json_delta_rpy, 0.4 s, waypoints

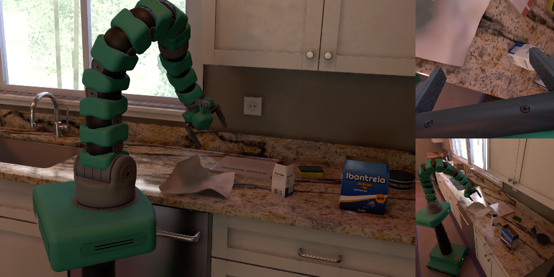R 459 190 225, 51 5 -86, 86 3 52, 110. Camera -260 -1191 619, 44 86 -26, 89 -45 3

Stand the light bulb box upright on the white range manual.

{"arm": {"position": {"x": 50.3, "y": -35.5, "z": 0.7}, "rotation": {"roll": -13.5, "pitch": -2.2, "yaw": 22.4}}}
